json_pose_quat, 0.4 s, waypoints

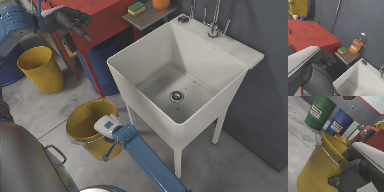R 375 206 669, -2 23 -97, -11 97 23, 0, tips 25 47 177, 35 68 177, 6 68 175, -18 73 173, -39 85 155. L 563 439 1105, 65 -42 -63, -48 -87 8, 136, tips 21 15 175, 30 -148 177, 6 -149 178, -18 -150 173, -40 -147 146. Camera 284 -354 1630, 32 52 -79, 76 -64 -10
{"right": {"position": [0.375, 0.206, 0.669], "rotation": [0.005, 0.057, -0.991, -0.118], "gripper": 0.000, "thumb": [0.025, 0.047, 0.177], "index": [0.035, 0.068, 0.177], "middle": [0.006, 0.068, 0.175], "ring": [-0.018, 0.073, 0.173], "little": [-0.039, 0.085, 0.155]}, "left": {"position": [0.563, 0.439, 1.105], "rotation": [0.144, 0.879, -0.210, 0.404], "gripper": 0.136, "thumb": [0.021, 0.015, 0.175], "index": [0.030, -0.148, 0.177], "middle": [0.006, -0.149, 0.178], "ring": [-0.018, -0.150, 0.173], "little": [-0.040, -0.147, 0.146]}}

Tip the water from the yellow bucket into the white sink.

{"right": {"position": [0.376, 0.178, 0.777], "rotation": [0.015, 0.110, -0.985, -0.132], "thumb": [0.024, 0.088, 0.160], "index": [0.028, 0.051, 0.169], "middle": [0.007, 0.064, 0.173], "ring": [-0.017, 0.071, 0.171], "little": [-0.040, 0.085, 0.155]}, "left": {"position": [0.562, 0.439, 1.105], "rotation": [0.143, 0.879, -0.210, 0.404]}}
